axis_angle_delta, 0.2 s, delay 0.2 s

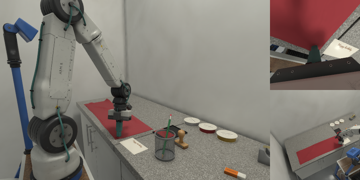R 528 57 18, -18 -16 -97, 67 -74 0, 0. Camera 222 -655 402, 49 85 -20, 86 -50 -3

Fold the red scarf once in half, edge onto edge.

position: -1.8 -1.7 -0.1; rotation: -0.62 0.66 -0.43 0.1
